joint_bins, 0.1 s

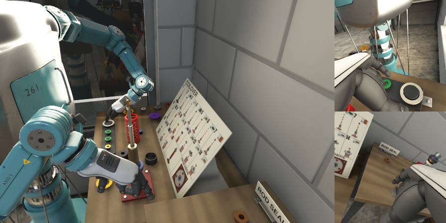R joints 17 17 -5 134 17 -102 23, 439 -220 920, 0 14 -99, 100 -4 0, 72, tips 15 -12 123, 16 105 124, 6 44 74. L joints 57 64 -91 101 108 -79 -79, 213 313 777, -47 24 -85, 45 89 0, 49, tips 15 -3 124, 15 -91 126, 7 -43 74. Torso joints 302. Base. Camera 573 -535 1329, -10 85 -51, 99 12 0

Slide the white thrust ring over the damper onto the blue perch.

128 128 128 128 128 128 128 190 128 128 128 128 128 128 128 128 128 126 129 127 128 127 130 127 130 128 128 128 128 128 128 128 128 128 128 128 128 128
